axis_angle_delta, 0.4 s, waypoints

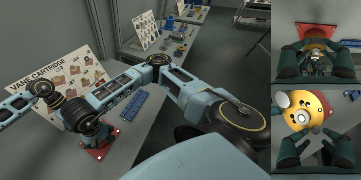R 297 -8 115, 0 -1 -100, -34 -94 1, 33, tips 18 -25 131, 19 25 131, -19 24 131, -19 -24 131. L 414 32 105, -41 -22 -88, 48 -88 0, 32, tips 19 24 131, 19 -24 131, -19 -25 131, -19 25 131. Base. Camera 117 -45 575, 53 -38 -76, -58 -81 0

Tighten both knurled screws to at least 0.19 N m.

right position: 0.0 -0.5 0.0; rotation: 0.00 0.00 1.00 16.5; gripper: 3.3; thumb: 0.0 0.0 0.0; index: 0.0 0.0 0.0; middle: 0.0 0.0 0.0; ring: 0.0 0.0 0.0
left position: -0.6 0.2 -0.1; rotation: 0.00 0.00 1.00 17.0; gripper: 3.2; thumb: 0.0 0.0 0.0; index: 0.0 0.0 0.0; middle: 0.0 0.0 0.0; ring: 0.0 0.0 0.0
base: 0.0 0.0 0.0
